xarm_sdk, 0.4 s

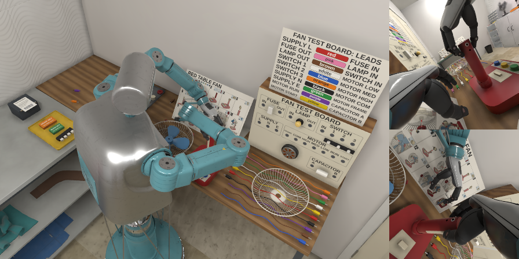R 432 1 189, 11 -35 -93, 95 31 0, 30, tips 15 23 124, 21 68 126, 4 67 125. L 506 84 119, -11 -37 -92, -27 90 -33, 60, tips 15 -9 124, 21 -84 125, 4 -84 125. Base. Camera -235 -810 1281, 41 57 -71, 83 -56 2
right.set_servo_cartesian([432.0, 0.8, 188.7, -179.7, 21.3, 108.3])
right.set_gripper_position(264)
right.move_thumb(14.9, 22.5, 124.3)
right.move_index(20.6, 67.6, 125.5)
right.move_middle(3.8, 67.1, 125.2)
left.set_servo_cartesian([505.6, 83.7, 118.8, -160.4, -11.7, -167.4])
left.set_gripper_position(528)
left.move_thumb(15.0, -9.3, 124.4)
left.move_index(21.4, -83.9, 125.3)
left.move_middle(4.4, -83.9, 125.3)
base.move(0.0, 0.0, 0.0)

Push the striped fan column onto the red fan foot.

right.set_servo_cartesian([432.1, 0.6, 184.7, -179.7, 21.3, 108.3])
right.set_gripper_position(132)
right.move_thumb(17.5, 53.7, 114.2)
right.move_index(19.9, 45.8, 117.6)
right.move_middle(4.6, 57.0, 121.3)
left.set_gripper_position(530)
left.move_thumb(15.0, -9.1, 124.4)
left.move_index(21.4, -83.7, 125.1)
left.move_middle(4.4, -84.1, 125.4)
base.move(-0.1, 0.2, 0.0)
